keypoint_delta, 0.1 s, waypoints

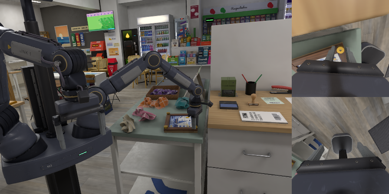R -205 270 540, 0 100 0, -81 0 -59, 110. L 257 532 1115, 0 100 0, -57 0 -82, 34. Base. Camera 576, -2 28 96, 100 8 0

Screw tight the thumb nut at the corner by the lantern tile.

R500499500500500500500501500 L499500500523500492477500510 B500500500
